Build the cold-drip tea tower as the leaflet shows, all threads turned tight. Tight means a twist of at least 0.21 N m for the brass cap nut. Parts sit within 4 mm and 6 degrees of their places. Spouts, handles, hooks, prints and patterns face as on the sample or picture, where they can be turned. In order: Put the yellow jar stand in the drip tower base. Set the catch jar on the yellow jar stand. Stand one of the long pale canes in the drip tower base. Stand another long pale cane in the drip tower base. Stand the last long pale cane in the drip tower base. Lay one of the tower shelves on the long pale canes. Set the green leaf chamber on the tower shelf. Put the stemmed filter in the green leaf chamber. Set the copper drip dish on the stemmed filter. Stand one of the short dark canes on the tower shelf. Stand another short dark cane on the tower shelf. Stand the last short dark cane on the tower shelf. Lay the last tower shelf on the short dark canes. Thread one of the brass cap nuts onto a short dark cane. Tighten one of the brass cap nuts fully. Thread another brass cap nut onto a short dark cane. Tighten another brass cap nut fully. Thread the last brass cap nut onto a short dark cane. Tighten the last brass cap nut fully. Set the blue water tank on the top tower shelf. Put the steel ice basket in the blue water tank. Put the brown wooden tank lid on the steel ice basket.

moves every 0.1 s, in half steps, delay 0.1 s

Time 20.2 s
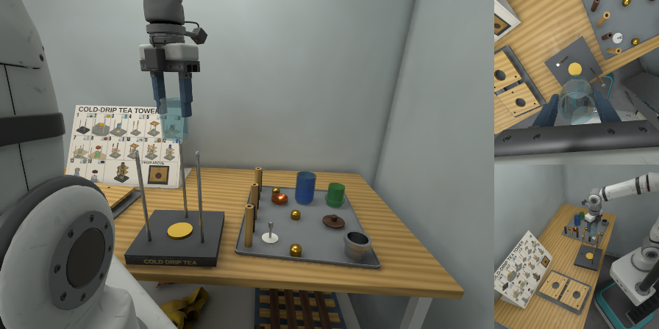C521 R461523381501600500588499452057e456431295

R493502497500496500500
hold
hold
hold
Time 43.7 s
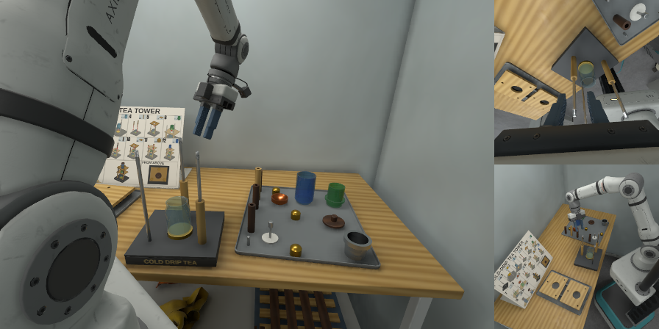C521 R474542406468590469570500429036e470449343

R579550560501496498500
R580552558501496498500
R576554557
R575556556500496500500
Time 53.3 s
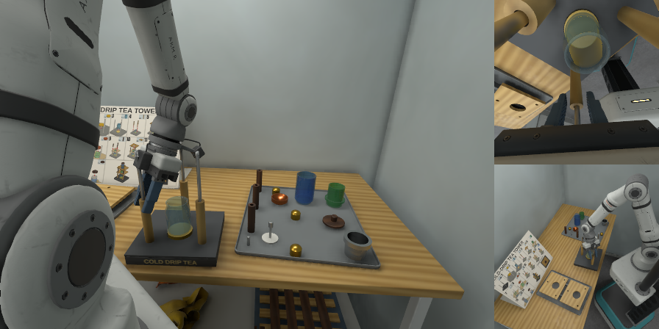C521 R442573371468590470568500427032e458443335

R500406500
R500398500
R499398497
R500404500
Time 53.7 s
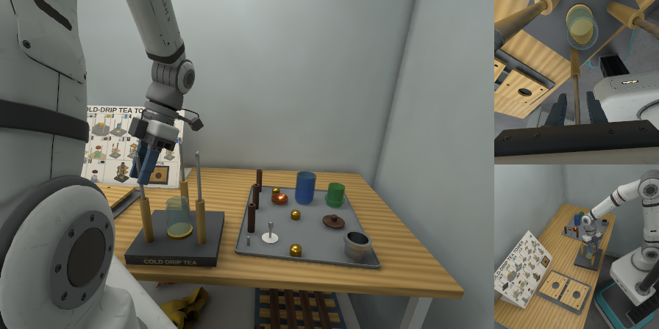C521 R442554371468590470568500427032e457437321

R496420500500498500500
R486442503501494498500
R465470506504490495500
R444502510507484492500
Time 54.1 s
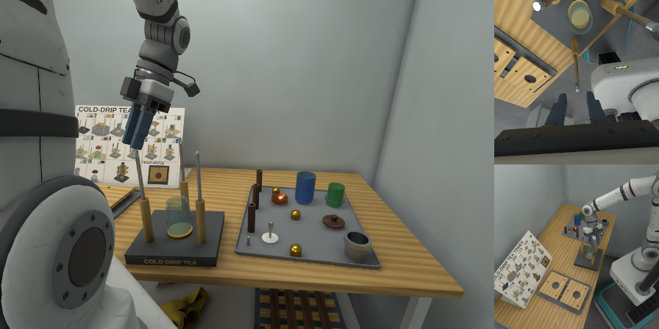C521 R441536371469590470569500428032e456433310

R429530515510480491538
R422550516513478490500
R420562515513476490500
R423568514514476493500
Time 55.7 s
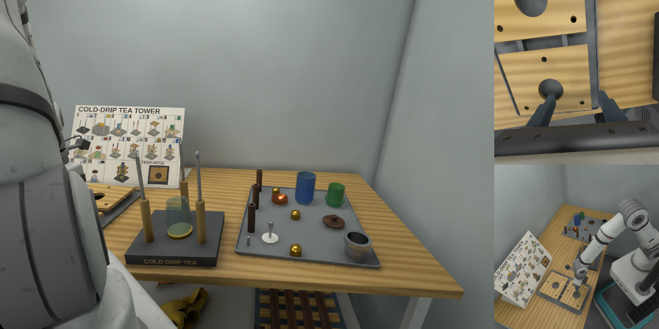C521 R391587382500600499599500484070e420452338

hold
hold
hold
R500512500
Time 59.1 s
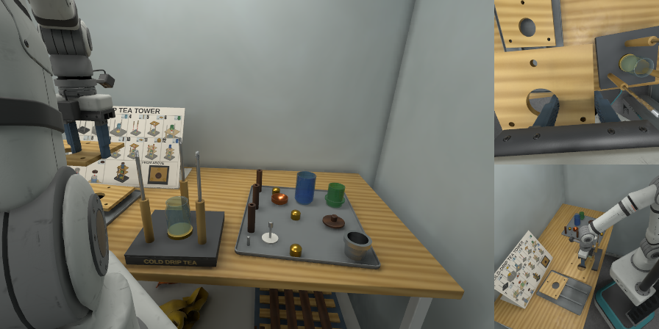C521 R417546382500600500599500489055e446434310

R601454500501496498500
R603460501501496498500
R606466499501496498500
R608474498500496500500
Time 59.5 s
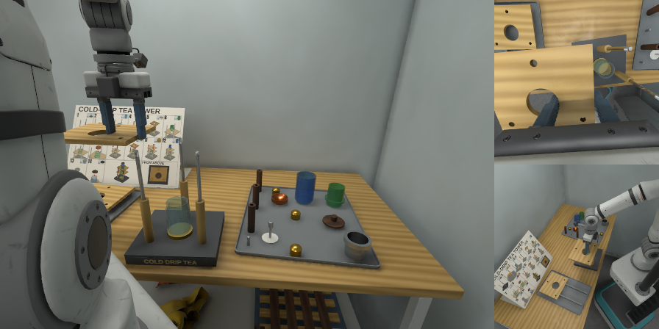C521 R439535381500600500600500492055e453432300

R610484501500496500500
R608492500
R592504501499498497500
R573516501501496498500
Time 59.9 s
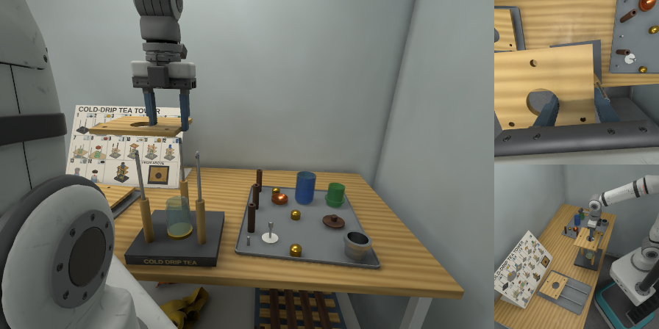C521 R462531380499600500600501495055e456431296

R545522501
R522522500
R508514501
hold
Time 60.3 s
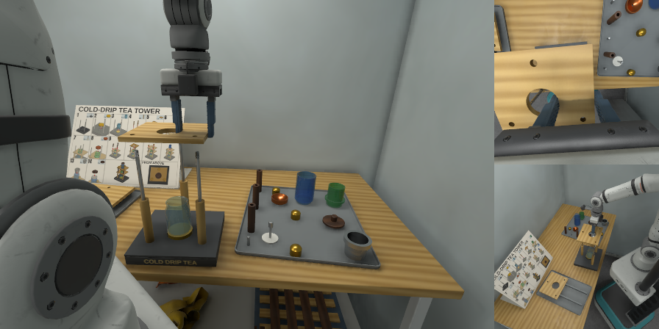C521 R473535380500600500600500496055e457432299

R500500500
hold
R500500500
R499512502500498500500
R499524502
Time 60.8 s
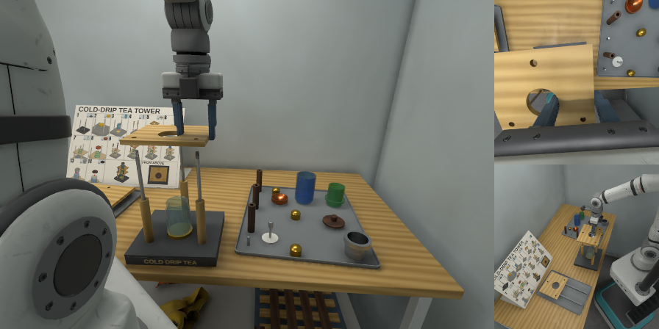C521 R473536380500600500600500496055e458432300

R499528502
R500526500
R499524497
R498520499
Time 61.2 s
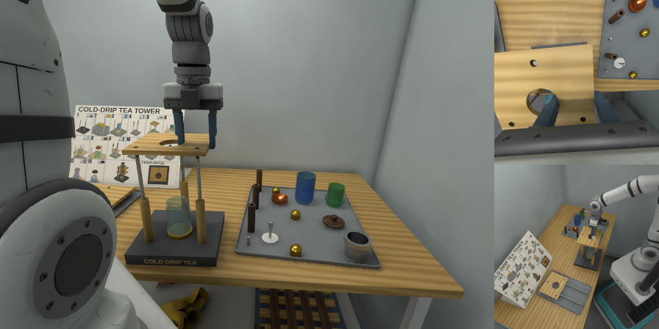C521 R473541380500600500600500497055e458432303

R500512500
hold
hold
hold
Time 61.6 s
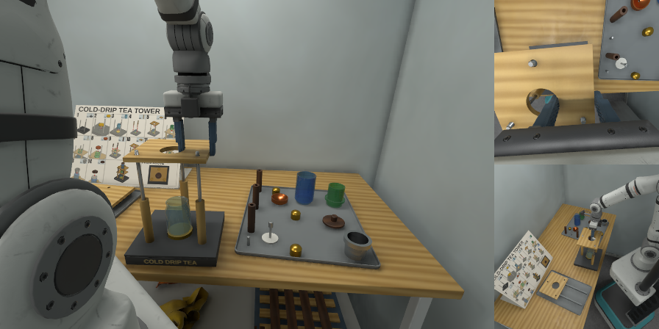C521 R473545380500600500600500497055e458432305

R500512500
R500528500
R500546500
R500556500
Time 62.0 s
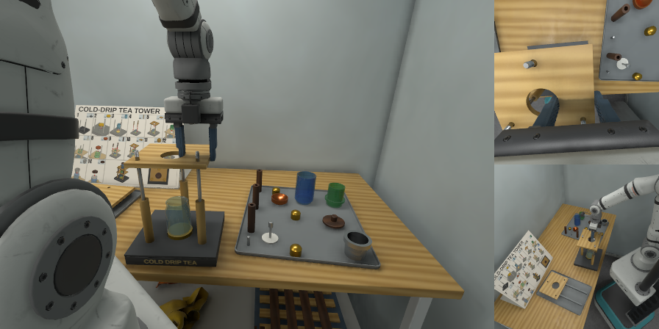C521 R473549380500600500600500497055e459433307

R500562500
R498562499
R500554500
R500544500
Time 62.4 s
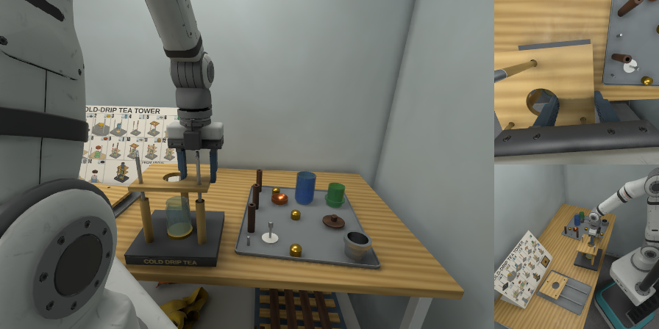C521 R473562380500600500600500497055e460435316

R500530500
R498518499
R499508497
hold
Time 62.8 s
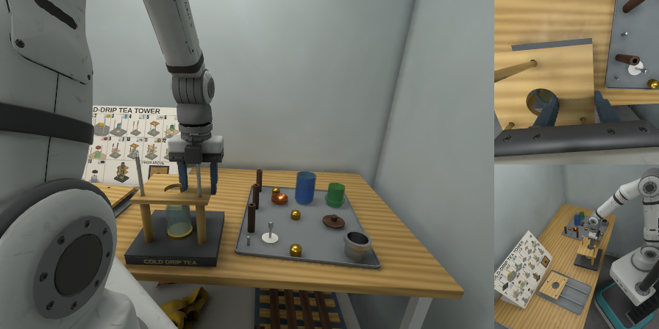C521 R473568380500600500600500497055e461437322

hold
hold
R500502500500500500513
hold
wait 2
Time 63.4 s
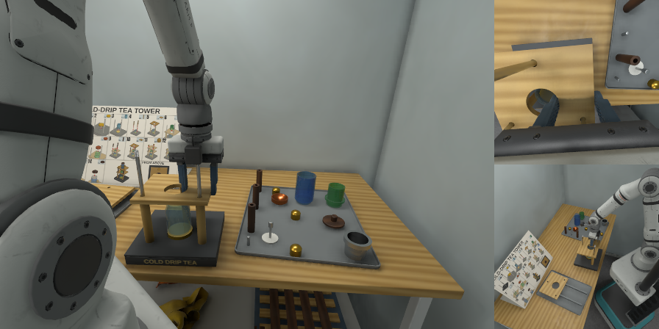C521 R473568380500600500600500497057e462437322

hold
hold
R500492500
R500478500
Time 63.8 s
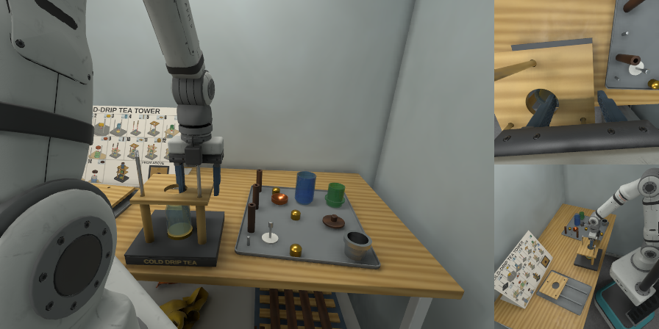C521 R473569380500600500600500497068e462437322

R509470504
R525470512
R549474524500502500497
R572480535
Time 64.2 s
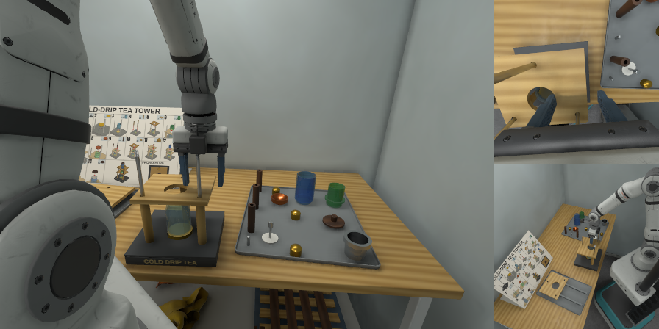C521 R477563382500600500600500497068e462436319

R589484542
R594488544500502500500
R596492545
R596496545501502498500
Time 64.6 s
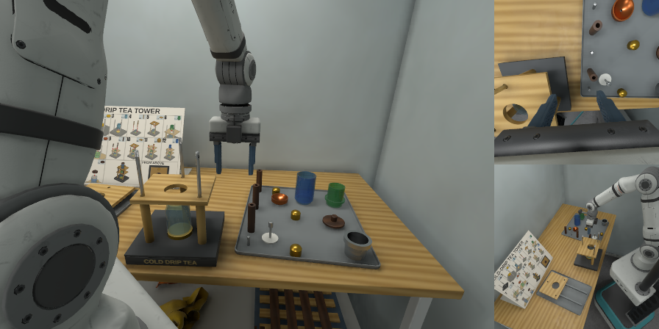C521 R496559391499600500600501496065e469439324

R596498545499504497500
R594500544
R594504544500502500500
R594506544
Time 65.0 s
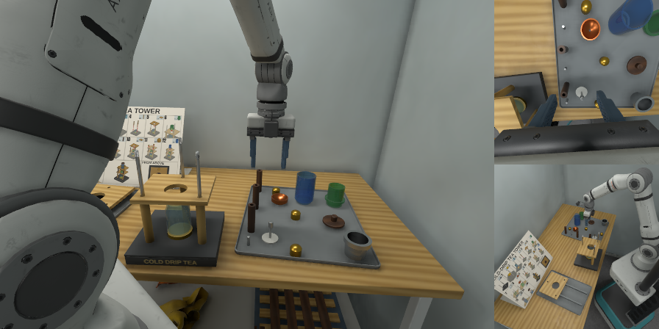C521 R517559400500600499600500494065e479445333

R595508547501502498500
R595510547501504498500
R594512544
R592516544501502498500
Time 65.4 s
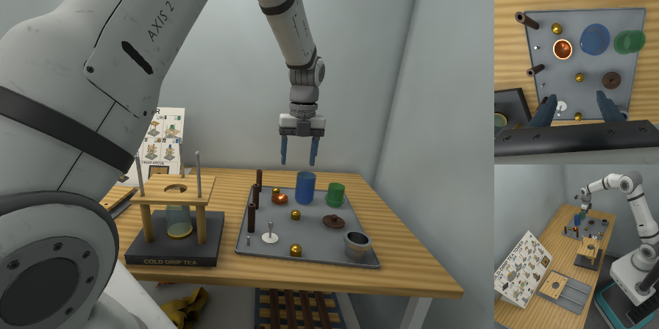C521 R538561410499600499600501492065e491455342

R592522544501502498500
R592528544
R589536542500504500500
R581544539
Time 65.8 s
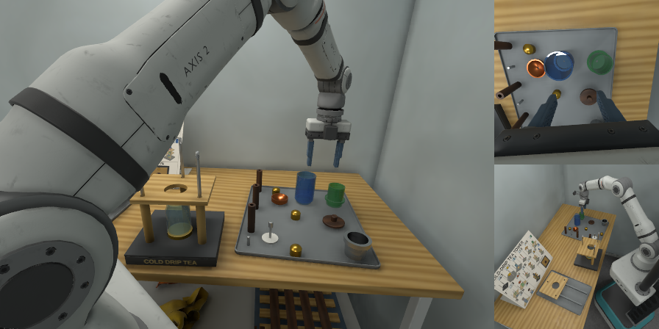C521 R558567419500600499600500491065e503470351

R566550533
R547552523503502499500
R527544513
R512532507
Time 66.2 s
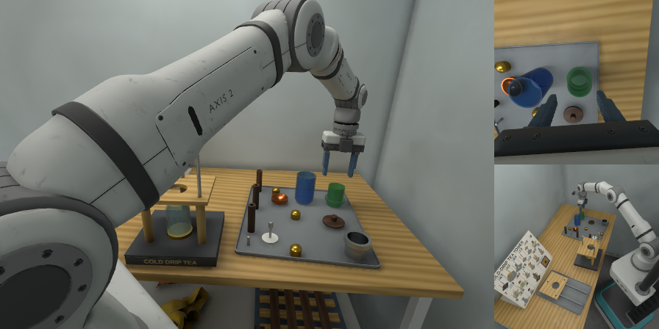C521 R571577425499600500599501489065e513488357

R504520501
R500508500
hold
hold
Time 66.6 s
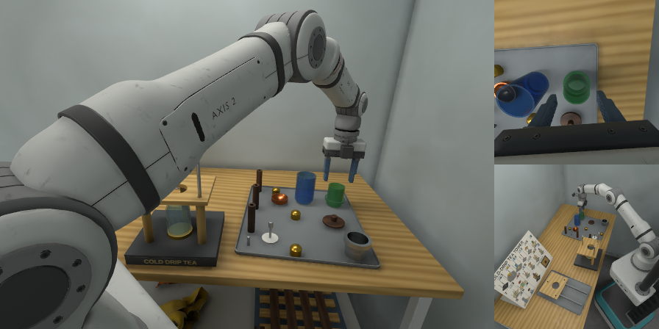C521 R572581426500600500599500489065e514492359

R500512500
R500526500499502497500
R500536500
R498536499500500500500
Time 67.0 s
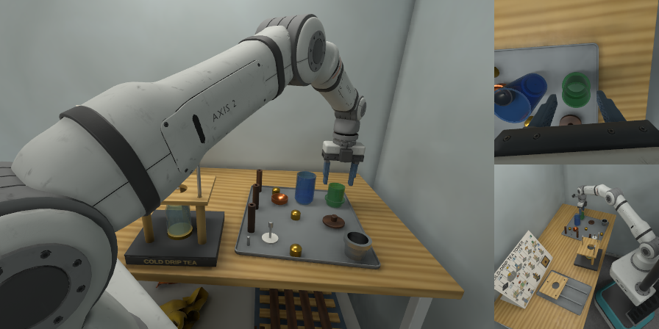C521 R572585426501600499599499488065e514494359

R500530500
R500522500
R500512500
hold
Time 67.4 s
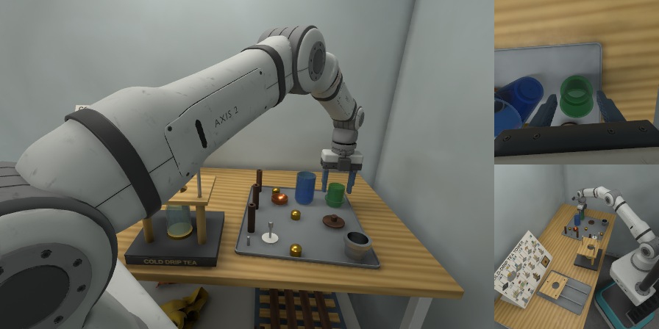C521 R572591426500600500599500488065e515497360

hold
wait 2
R500498500500500500460
R500498500500500500460
R498500499500500500460
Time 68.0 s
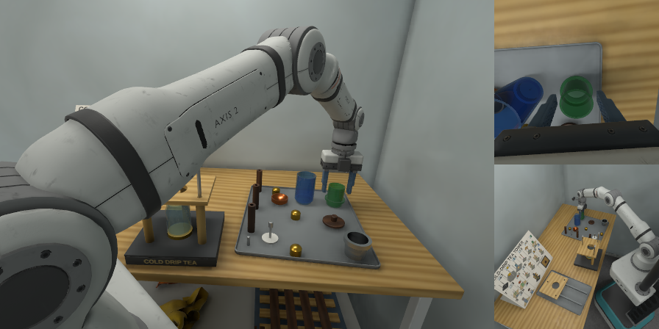C521 R572591426500600500599500488064e515497360

R498500499500500500460
R500498500500500500460
R500498500500500500490
R500490500500500500490
R500474500500500500490
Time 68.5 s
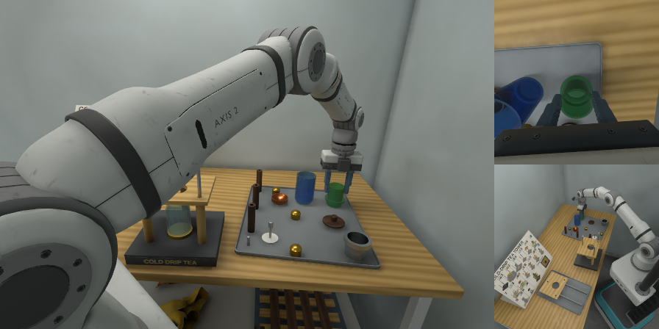C521 R572591426500600500599500488049e515497360

R498450499
R493426495
R478412489
R459410484
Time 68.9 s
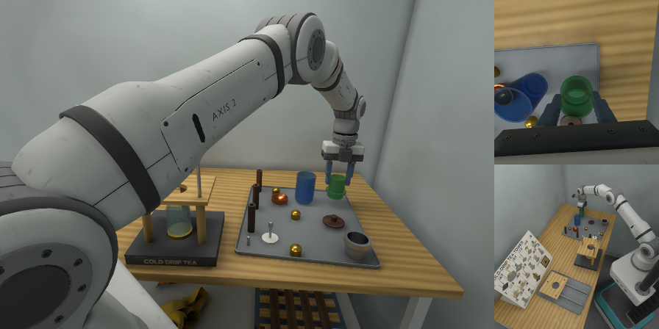C521 R571581425500600500599500488049e514492359

R442416477
R432424471500498500500
R425432468
R421440466499498502500
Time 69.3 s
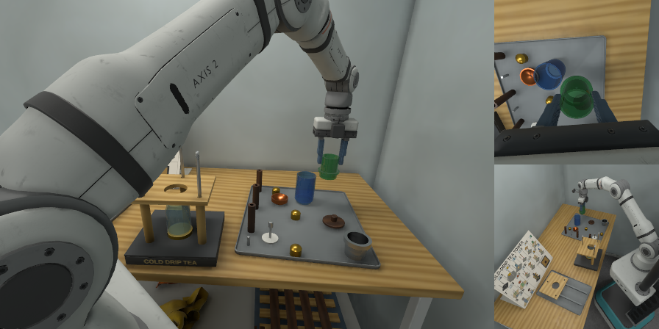C521 R560563421501600500599499489049e505473352

R417446465
R415448464499498502500
R413452465500496500500
R412456462
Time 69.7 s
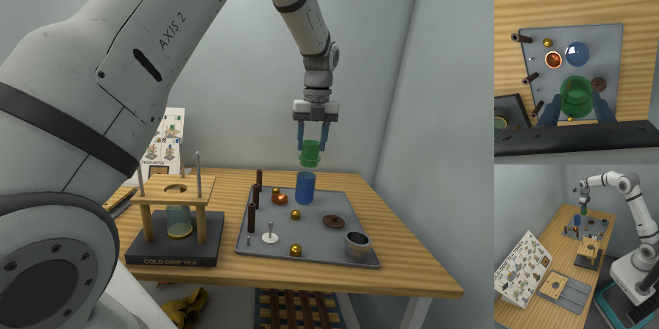C521 R542551414500600500599500490049e493456343

R410458462497498501500
R410458462
R409462463499498502500
R410464462
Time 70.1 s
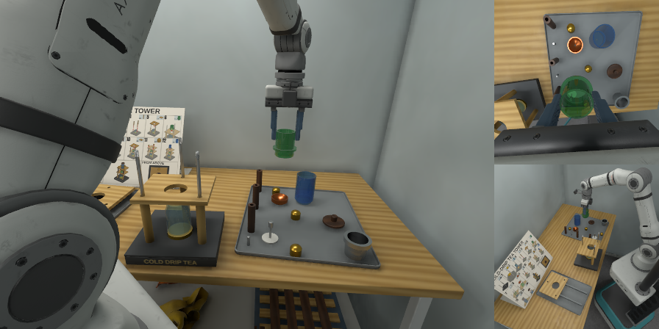C521 R523542406501600499600499492049e480445332

R410464462500498500500
R407466463500498500500
R407468463499498502500
R408470461499498502500
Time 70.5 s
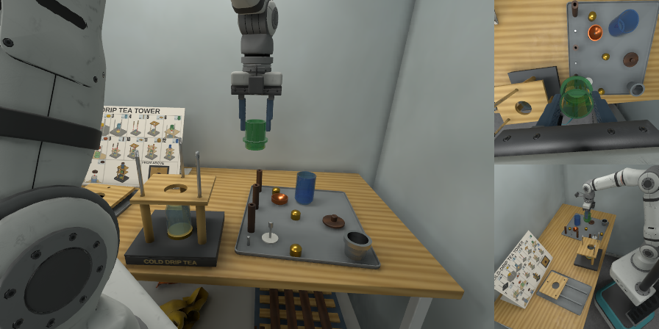C521 R503534398501600500600499493049e469437319

R406472460499498502500
R405474462499496502500
R407476463
R409478463
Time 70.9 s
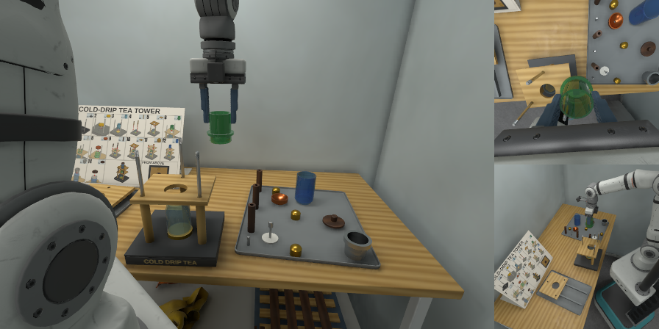C521 R482528389500600500600500495049e460433307

R417482465500498500500
R429488472
R448494479
R466500488
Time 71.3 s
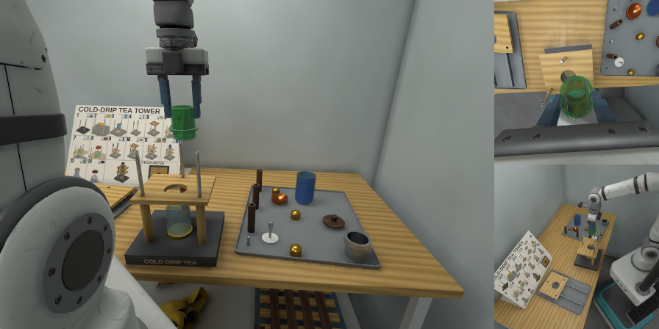C521 R464525382501600500600499496049e456431296

R481502493
R493502497
hold
hold
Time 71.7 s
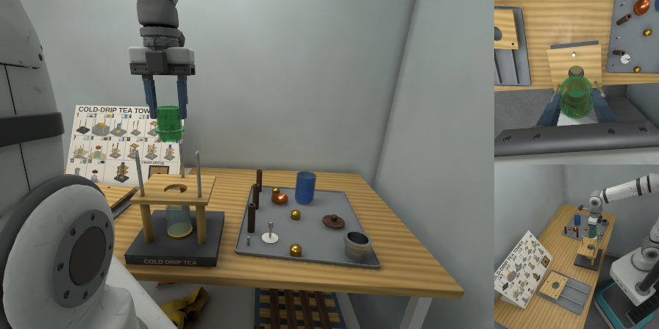C521 R459525380500600500600500496049e455431294

hold
R500514500
R499536502
R499562502
R500582500
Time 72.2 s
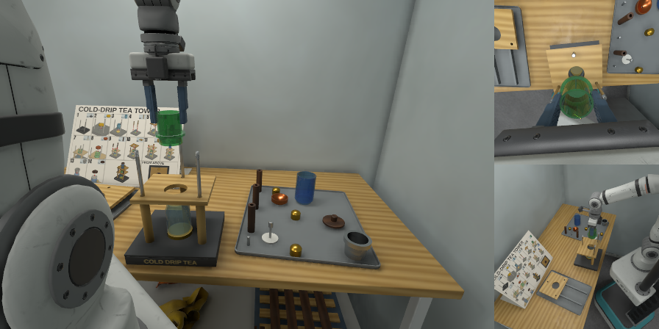C521 R459529380500600500600500496049e456431296

R501590498
R500588500
R500570500
R500550500
